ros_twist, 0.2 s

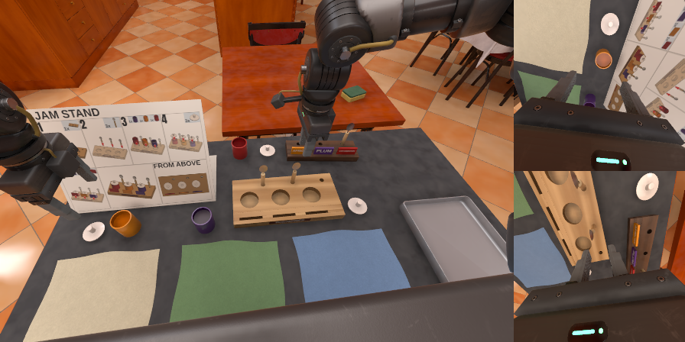R 501 -185 174, 0 0 -100, 100 -3 0, 32. L 389 321 211, 1 0 -100, 100 -3 1, 80. Base. Head -7 53. Camera 123 -8 585, 60 -7 -79, -12 -99 0

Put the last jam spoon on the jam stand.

right_twist: {linear: {x: 0.099, y: -0.153, z: 0.016}, angular: {x: 0.00, y: 0.00, z: -0.07}}
right_gripper: {position: 0.032}
left_twist: {linear: {x: 0.000, y: 0.000, z: 0.000}, angular: {x: 0.00, y: 0.00, z: 0.00}}
left_gripper: {position: 0.080}
cmd_vel: {linear: {x: 0.000, y: 0.000}, angular: {z: 0.00}}
head: {pan: 0.00, tilt: 0.00}
